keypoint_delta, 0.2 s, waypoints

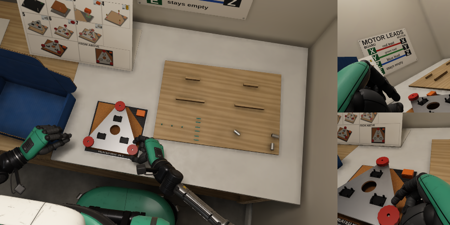R -124 1093 215, -68 72 10, 14 0 99, 25, tips 15 19 124, 15 75 126, 6 44 74, -10 42 64, -21 38 59. L -338 1014 237, 68 66 33, -40 71 -58, 0, tips 15 -39 125, 16 -56 127, 6 -44 74, -10 -40 66, -22 -39 60. Base. Camera 1146, 0 95 31, 100 0 0

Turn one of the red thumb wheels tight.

R504483501510508491508507501t500498500i500501500m500500500r500499501l500500501 L520496527501506475501510479t501494499i502508498m500500500r500500500l500500500 B500500500
